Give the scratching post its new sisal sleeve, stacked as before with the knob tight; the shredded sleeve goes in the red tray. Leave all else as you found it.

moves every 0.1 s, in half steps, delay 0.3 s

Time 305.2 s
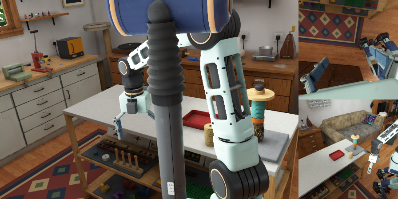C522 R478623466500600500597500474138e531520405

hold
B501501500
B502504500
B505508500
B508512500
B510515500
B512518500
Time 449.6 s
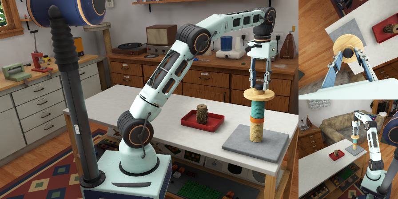C522 R607602525500600500428500570045e532540480

R500500500499396501500
R501500499500396500500
R500500503500398500500
R500500500500396500500
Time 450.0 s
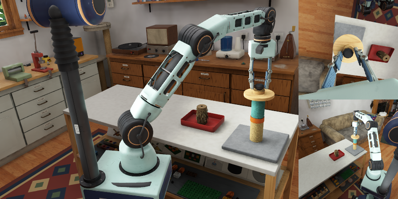C522 R607602525500600500400500509045e533541478

R500502500500396500500e513508485
R500502500500398500500
R500500500499398501500
R500498500499396501500
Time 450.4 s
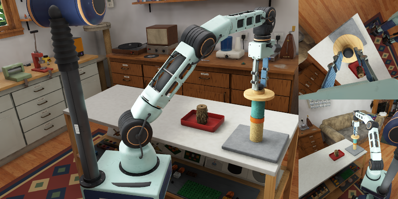C522 R607602525500600500430500428045e536542475

R500500500500396500500
R500500500501396501500
R500500500500396500500e513508485
R500502500500396500500
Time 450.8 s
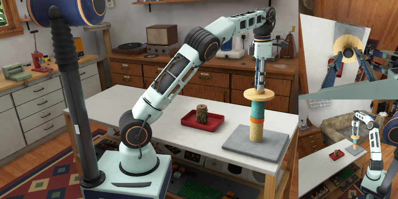C522 R607602525500600500492500400045e537543473

R499500499500396500500
R499500501499396501500
R500500500499396501500e515512489
R500500500500396500500
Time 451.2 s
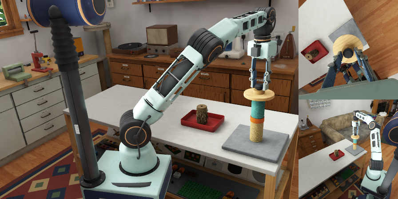C522 R607602525500600500565500424045e540545470

R501500499500396500500
R500500500500396500500
R500500500500396500500
R500500500500396500500e513514488
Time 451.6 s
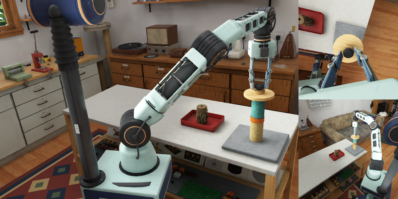C522 R607602525500600500600500503045e542547467

R500502500500396500500
R501502501500396500500
R500500500500398500500
R500500500500398500500e513516493
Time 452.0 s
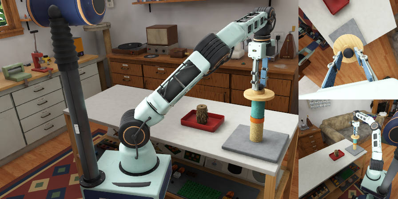C522 R607602525501600500574499567045e544549466

R500500500500396500500
R500500500500396500497
R500498500500396500500
R500500500500400500500e512516495
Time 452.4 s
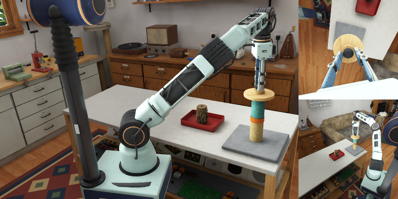C522 R607602525501600501505499600045e546551464

R500502500500432500500
R500502500500474500500
hold
R500500500500500500485
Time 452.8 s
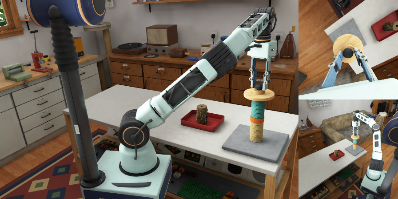C522 R607602525500600501433500574042e549555462

hold
hold
hold
hold
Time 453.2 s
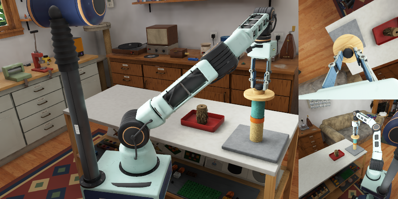C522 R607602525500600501431500572037e549555462

hold
R499500501500504500500
R500500500500536500500
R500500500500578500500
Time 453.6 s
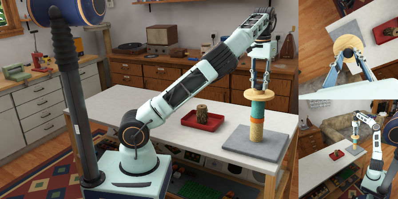C522 R607602525500600501431500573036e549555462

R500500500500598500500
R500500500500602500500e493490504
R500500500500604500500
R500500500500606500500
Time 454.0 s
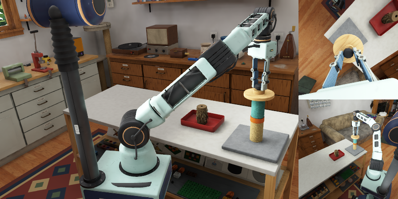C522 R607602525500600501473500596036e547553463

R500500500500604500500
R500500500500604500500e493490507
R500500500500604500500
R500500500500604500500
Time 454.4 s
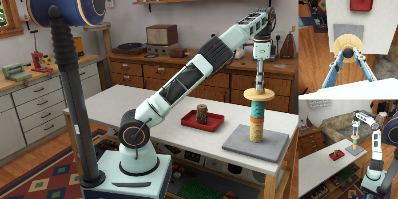C522 R607602525500600500541500591036e546551464

R500500500500604500500
R500500500500604500500
R500500500500604500500e491492508
R500500500500606500500
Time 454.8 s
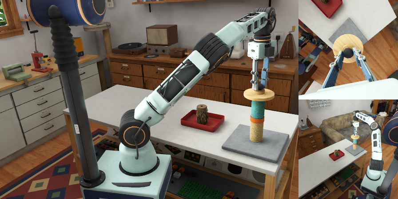C522 R607602525500600500594500534036e544548466

R500500500500604500500
R500500500500604500500
R500500500500604500500e491494508
R500500500500604500500
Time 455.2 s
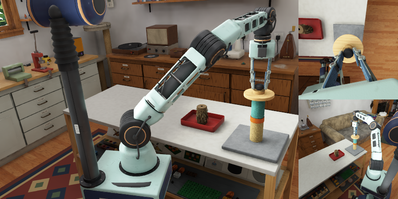C522 R607602525500600500586500448036e541546469

R500500500500604500500
R500500500500604500500
R500500500500606500500e491494508
R500500500500604500500
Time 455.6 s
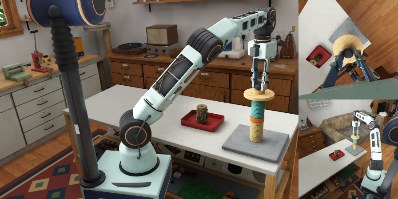C522 R607602525500600500524500403036e539544472

R500500500500602500500
R500500500500602500500
R500500500500602500500e494494508
R500500500500604500500
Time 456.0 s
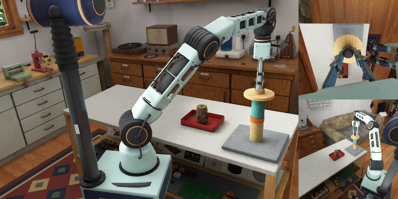C522 R607602525500600500446500416036e536543474

R500500500500606500500
R500500500500604500500
R500500500500604500500e493498510
R500500500500602500500
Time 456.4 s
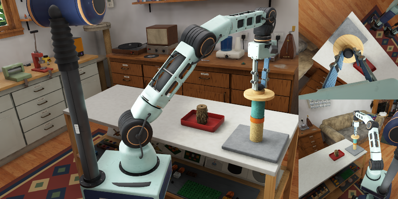C522 R607602525500600501402500479036e534541477

R500500500500604500500
R500500500500600500500
R500500500500570500500
R500500500500528500500
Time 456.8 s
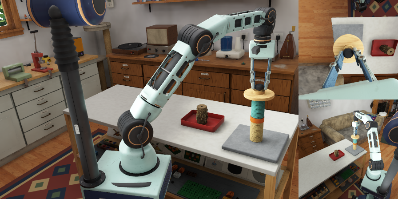C522 R607602525500600501411500546036e533541478

hold
hold
R500500500500500500510
R500500500500500500509
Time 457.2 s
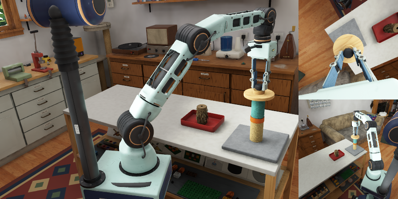C522 R607602525500600501437500578036e532540481

hold
hold
R500500500500482500500
R500500500500442500500e509502489
R500500500500410500500
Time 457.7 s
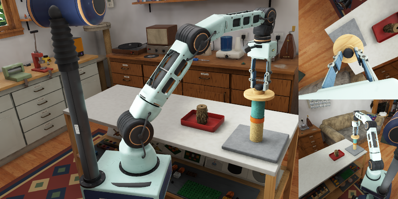C522 R607602525500600501437500578045e532540481

R501500499500398500500
R500500500500396500500
R500500500500396500500e512506486
R499500499499396501500
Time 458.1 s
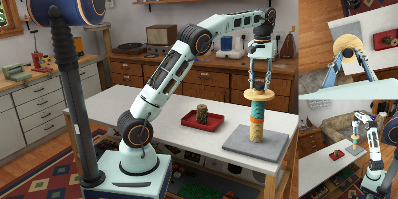C522 R607602525500600501408500539045e533541478

R499500499500394500500
R499500501500396500500
R500500500500398500500e513508488
R501500501500398500500
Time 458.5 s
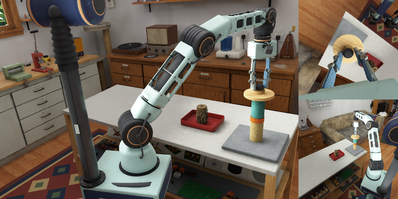C522 R607602525500600500404500471045e535542476

R501500499500398500500
R499500501500394500500
R500502500499394501500
R500500500499396501500e515510486
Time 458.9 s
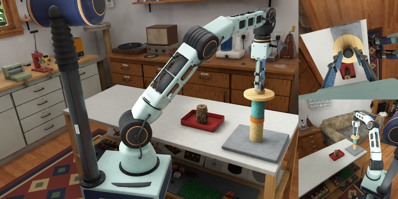C522 R608602525500600500453500412045e537543474

R500500500500396500500
R500500500500396500500
R499500501500396500500
R500500500500398500500
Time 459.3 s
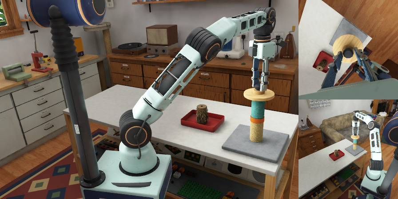C522 R607602525500600500540500409045e539544470

R501500499500398500500e513514488
R500500500499396501500
R500500500499396501500
R499500501500396500500
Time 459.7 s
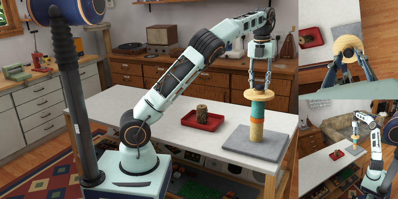C522 R607602525501600500593499464045e541546468

R500500500500396500500e512510486
R500502500500398500500
R501502501500396500500
R500500500500398500500
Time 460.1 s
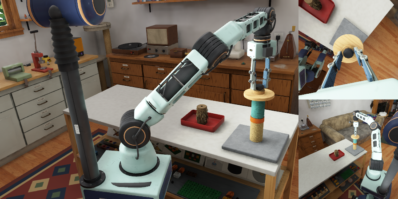C522 R607602525501600500591500542045e544549466

R501500499500398500500e513516491
R500500500500396500500
R500500500500396500500
R500500500500394500497
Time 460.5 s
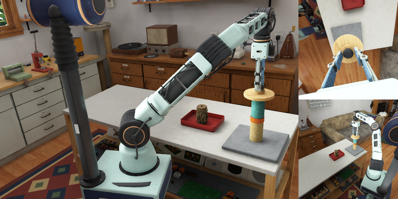C522 R607602525501600500534500594045e546551464

R500500500500396500500e514518495
R500500500500414500500
R500500500500452500500
hold
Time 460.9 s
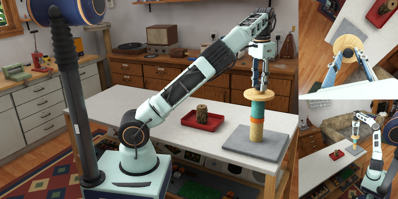C522 R607602525500600501456500590043e549554463

hold
R500502500500502500485
hold
R500500500
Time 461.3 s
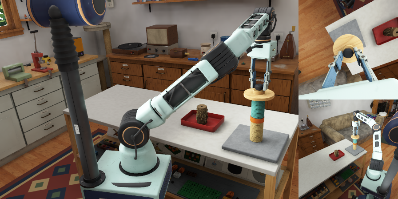C522 R607602525500600501431500572042e549555462

hold
hold
hold
hold
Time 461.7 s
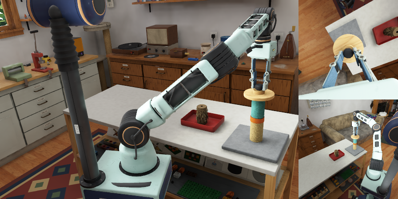C522 R607602525500600501431500573037e549555462

hold
R500500500500546500500
R500500500500590500500
R500500500500606500500
R499500501500608500500e493490507
R500500500500608500500
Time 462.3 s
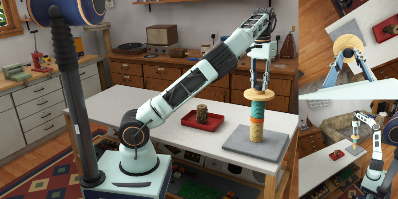C522 R607602525501600501442500582036e549554462

R500500500500608500500
R500500500500606500500
R500500500500606500500
R500500500500608500500e491490505
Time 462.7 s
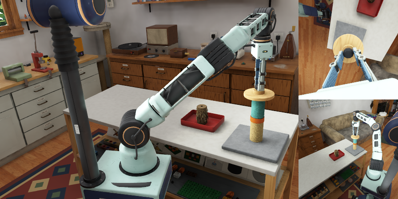C522 R607602525501600500530500595036e546551464

R500500500500608500500
R500500500500606500500
R500500500500608500500
R500500500500608500500e490492509
